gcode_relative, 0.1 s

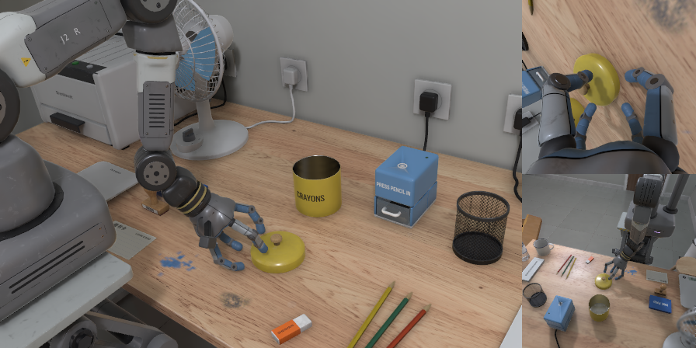R 342 -108 34, 40 -41 -82, 10 91 -41, 62, tips 0 -38 123, 38 0 123, 0 37 123, -38 0 123. Camera -177 -645 628, 63 59 -51, 63 -77 -11

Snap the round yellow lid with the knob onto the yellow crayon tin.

G91 G1 X-0.9 Y0.6 Z2.2 A0.0 B0.0 C0.0 S62.9
